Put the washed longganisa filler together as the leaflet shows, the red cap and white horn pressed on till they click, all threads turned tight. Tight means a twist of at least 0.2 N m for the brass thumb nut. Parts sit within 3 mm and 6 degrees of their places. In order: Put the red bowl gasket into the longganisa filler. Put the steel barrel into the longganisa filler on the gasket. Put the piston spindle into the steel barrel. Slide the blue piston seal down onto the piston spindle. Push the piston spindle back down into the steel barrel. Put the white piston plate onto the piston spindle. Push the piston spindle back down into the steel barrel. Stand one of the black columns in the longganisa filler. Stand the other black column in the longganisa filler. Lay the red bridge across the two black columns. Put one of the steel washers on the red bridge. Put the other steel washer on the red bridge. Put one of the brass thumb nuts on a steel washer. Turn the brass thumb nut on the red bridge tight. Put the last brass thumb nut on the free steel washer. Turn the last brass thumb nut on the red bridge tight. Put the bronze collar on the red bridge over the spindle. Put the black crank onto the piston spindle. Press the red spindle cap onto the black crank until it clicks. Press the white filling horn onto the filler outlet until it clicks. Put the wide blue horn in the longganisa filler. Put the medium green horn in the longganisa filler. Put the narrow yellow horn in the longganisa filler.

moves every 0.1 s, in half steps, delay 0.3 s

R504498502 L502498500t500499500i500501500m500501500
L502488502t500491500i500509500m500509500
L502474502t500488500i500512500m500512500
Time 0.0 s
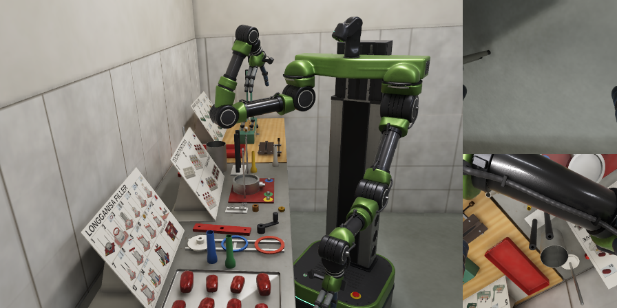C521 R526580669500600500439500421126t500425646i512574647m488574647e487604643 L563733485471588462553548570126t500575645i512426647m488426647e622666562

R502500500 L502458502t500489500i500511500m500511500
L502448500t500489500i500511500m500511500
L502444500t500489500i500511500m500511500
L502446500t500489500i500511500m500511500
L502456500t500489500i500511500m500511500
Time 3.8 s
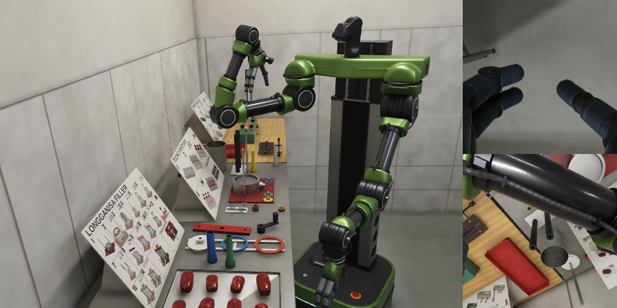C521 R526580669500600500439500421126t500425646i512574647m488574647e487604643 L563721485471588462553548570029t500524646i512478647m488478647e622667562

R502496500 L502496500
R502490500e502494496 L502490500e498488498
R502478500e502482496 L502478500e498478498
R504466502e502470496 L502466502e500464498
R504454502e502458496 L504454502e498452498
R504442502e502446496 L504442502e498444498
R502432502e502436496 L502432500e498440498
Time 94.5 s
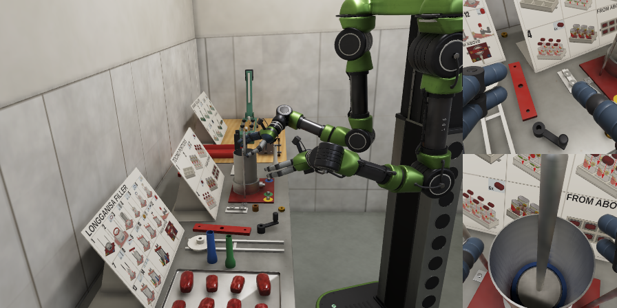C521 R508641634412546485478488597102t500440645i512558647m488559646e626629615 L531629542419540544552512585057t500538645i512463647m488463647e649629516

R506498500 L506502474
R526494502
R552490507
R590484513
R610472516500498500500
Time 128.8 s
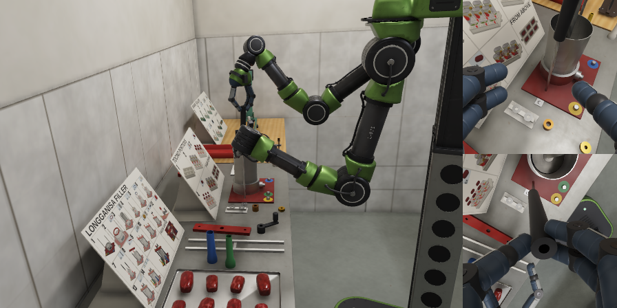C521 R507590613504600502588496548010t500486644i512513646m488514646e579596612 L509623576473551582595500531057t500538646i512464647m488463646e585628506

R490552502
R492570502500500494500
R498594500
R502612500
R504626500
R504632500
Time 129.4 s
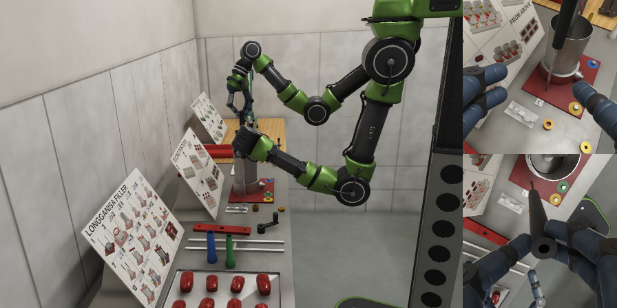C521 R505597613507600502588493548010t500486644i512513646m488514646e580597611 L508623575473551582595500531057t500538646i512464647m488463646e585628506

R504632500
R504630500
R504620500500500500500
R504606500
R504580500
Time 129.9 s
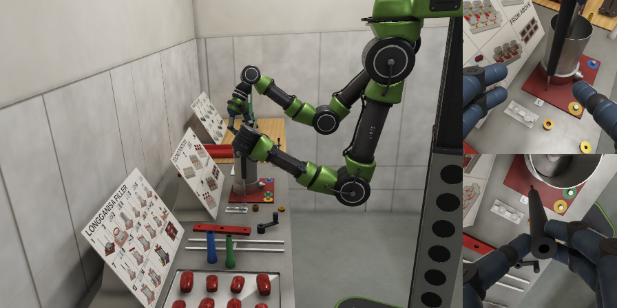C521 R505621613508600502587492548010t500486644i512513646m488514646e590607610 L509622575473551582595500531057t500538646i512464647m488463646e585628506

R504556502
hold
R504512500
hold
R504502500
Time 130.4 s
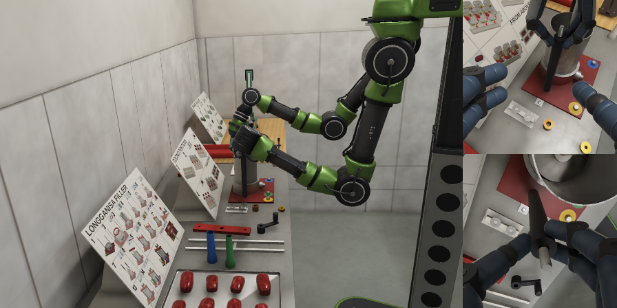C521 R505641613509600502587492548010t500486645i512513646m488514646e596612609 L509623576473551582595500531057t500538646i512464647m488463646e585628506

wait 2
Rt500506498i500493498m500494498
Rt500499500i500499500m500499500
Rt500498500i500501500m500502500
Rt500497500i500503500m500503500
Rt500497500i500504500m500504500
Rt500492500i500510500m500509500
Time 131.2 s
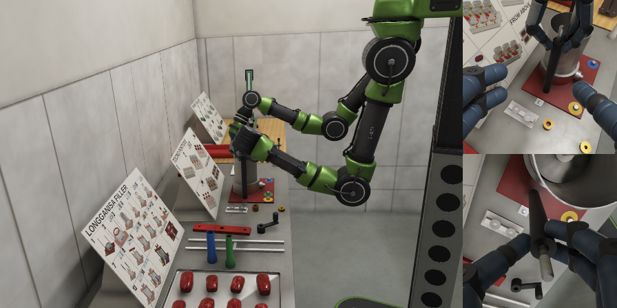C521 R505642613508600502587492548012t500485645i512513647m488514646e597613609 L509622575473551582595500531057t500538646i512464647m488463646e585628506

Rt500492500m500507500
Rt500494500
hold
hold
R500486500
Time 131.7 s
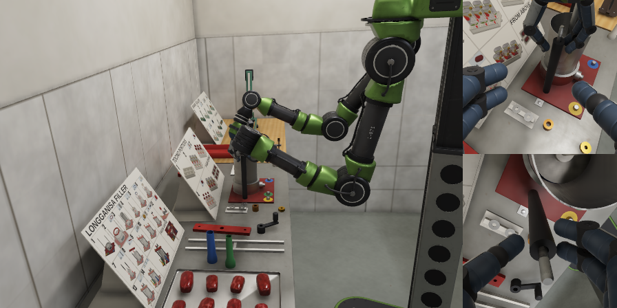C521 R505643613508600502587492548029t500476645i512522647m488522646e597613609 L509622576473551582595500531057t500538646i512464647m488463646e585628506

R498464500
R494430502t500499500i500501500m500502500
R490392508
R486372530500502502500
R481372566500506502500
R478394606500512502500
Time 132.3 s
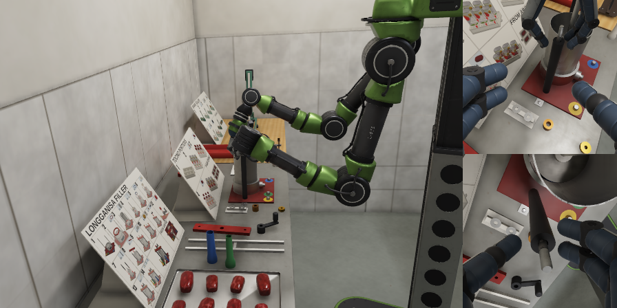C521 R504636613508600502587492548033t500474645i512524647m488524646e594610609 L509622576473551582595500531057t500538646i512464647m488463646e585628506

R480428640500514502500
R484462662500516504500
R489488672500518504500
R495506674500518506500
R499518674500518506500
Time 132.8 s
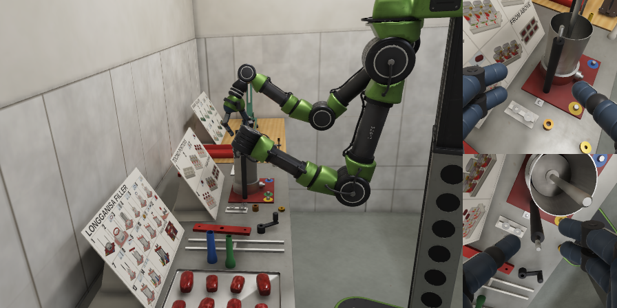C521 R500617626507600501590493544034t500474645i512525647m488525646e585602616 L509622575473551582595500531057t500538646i512464647m488463646e585628506

R505526674500518506500
R507534672500520506500
R511536670502520506500
R514540664502520506500
R514538648502518506500
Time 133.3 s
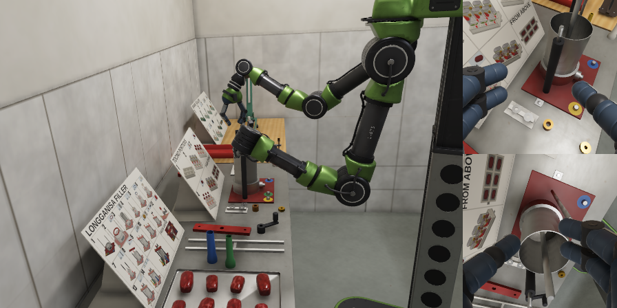C521 R498617660504600500594496533034t500474645i512525647m488525646e584595632 L509622576473551582595500531057t500538646i512464647m488463646e585628506

R514536626502516506500
R513536596502514504500
R509542562502512504500
R506538532
hold
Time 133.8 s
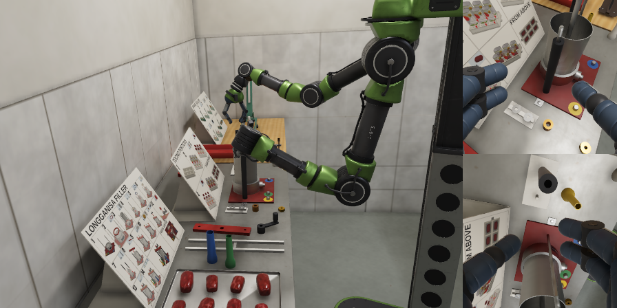C521 R500626694501600499598499519034t500474645i512525647m488525646e586586649 L509622576473551582595500532057t500538646i512464647m488463646e585628506

hold
R502502500
hold
hold
hold
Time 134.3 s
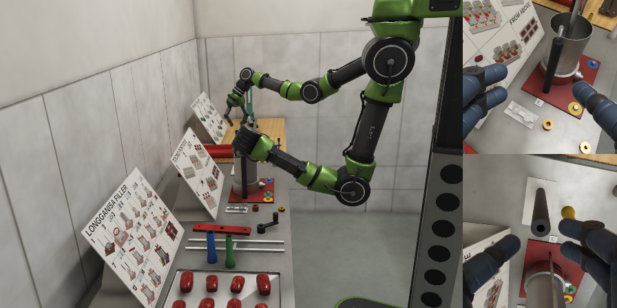C521 R500632700500600500599500515034t500474645i512525647m488525646e587585650 L509622576473551582595500531057t500538646i512464647m488463646e585628506

R500510494
R500524492
R500540492
R502546494
R502542498
R502534498
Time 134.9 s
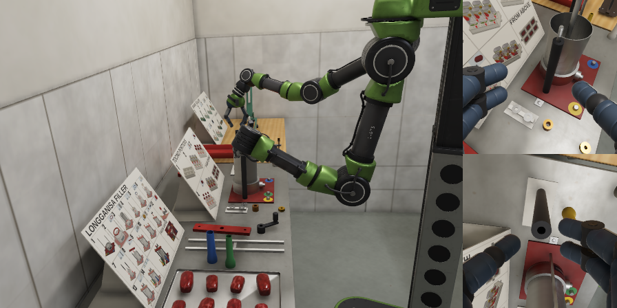C521 R500634700499600500599501515034t500474645i512525647m488525646e587585650 L509622576473551582595500531057t500538646i512464647m488463646e585628506

R502520498
hold
hold
Rt500503500i500496500m500496500
Rt500504500i500495500
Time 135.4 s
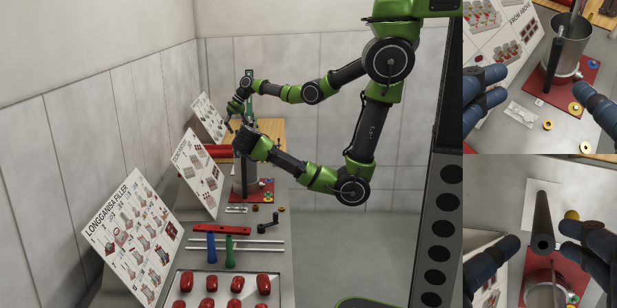C521 R500641699500600500599500515034t500474645i512525647m488525646e587586650 L509622576473551582595500531057t500538646i512464647m488463646e585628506

Ri500495500m500496500
Rt500504500i500495500m500496500
Rt500504500i500495500m500496500
Ri500495500m500496500
Rt500504500i500495500m500496500
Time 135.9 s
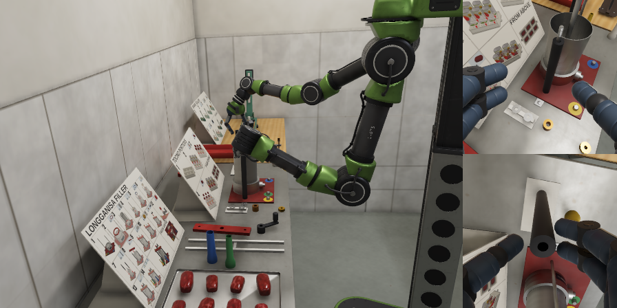C521 R500642699499600500599501515027t500477645i512521647m488522646e587586650 L509622576473551582595500531057t500538646i512464647m488463646e585628506

Ri500495500m500496500
Rt500503501i500495500m500496501
Rt500504501i500495500m500496501
Rt500499500i500499500m500495500
Rt500501499i500498499m500498499
